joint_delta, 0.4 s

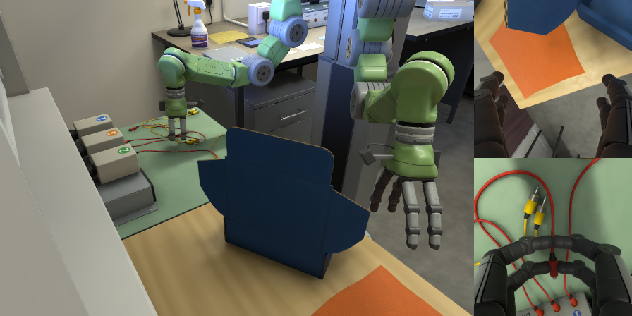R joints 4 -15 50 76 133 135 60, 483 -212 40, 8 4 -100, 38 92 7, 0, tips 19 -7 130, 18 6 131, -18 10 129, -18 -10 129. L joints 50 -27 72 82 128 137 137, 351 519 171, 22 26 -94, -48 -81 -34, 126, tips 18 74 147, 18 -74 147, -18 -74 147, -18 74 147. Torso joints 669. Base. Camera 838 744 619, -44 -71 -55, -84 54 -2

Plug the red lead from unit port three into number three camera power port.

R467314650653401556379500t500519485i500471474m500473480r500526480 L497507489504499499502500 T502 B500500500
